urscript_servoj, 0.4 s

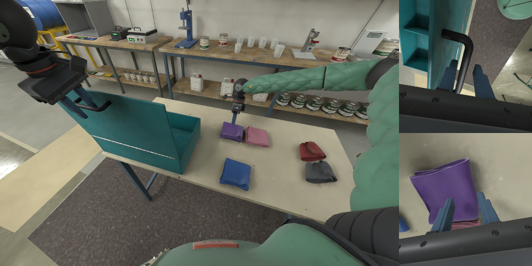R joints 99 55 -120 99 -74 72 -23, 732 -363 54, -22 12 -97, 84 -48 -25, 41. L joints 105 64 -81 137 104 -93 -45, 521 232 386, 14 -8 -99, -86 48 -16, 29. Torso joints 687. Base. Head -12 46. Camera 135 -17 629, 68 -14 -72, -21 -98 0
servoj([1.7330, 0.9571, -2.1014, 1.7197, -1.2860, 1.2543, -0.4053]) # right
rq_move(159) # right
servoj([1.8316, 1.1205, -1.4175, 2.3938, 1.8143, -1.6290, -0.7841]) # left
rq_move(188) # left
set_torso([0.687])
set_base([0.000, 0.000, 0.0000])
set_head([-0.2095, 0.8033])

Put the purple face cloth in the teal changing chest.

servoj([1.7381, 0.9515, -2.1245, 1.7194, -1.2815, 1.2351, -0.4068]) # right
servoj([1.8362, 1.1190, -1.4140, 2.3908, 1.8212, -1.6331, -0.7843]) # left
set_torso([0.683])
set_base([0.000, 0.000, -0.0001])
set_head([-0.2083, 0.8034])
